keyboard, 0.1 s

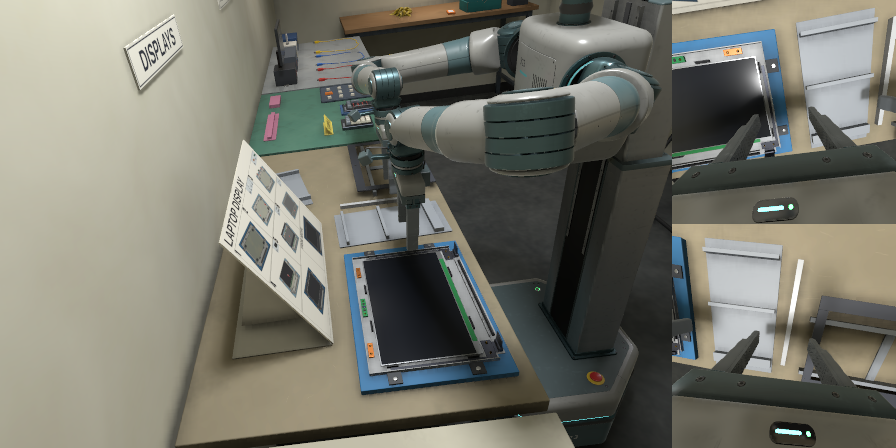R 83 594 1090, 0 100 -9, -7 9 99, 90. L 98 595 858, -1 100 8, -6 -8 99, 90. Base. Camera 660, -6 55 84, 99 11 0

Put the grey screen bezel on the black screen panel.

R> w24 L> w23
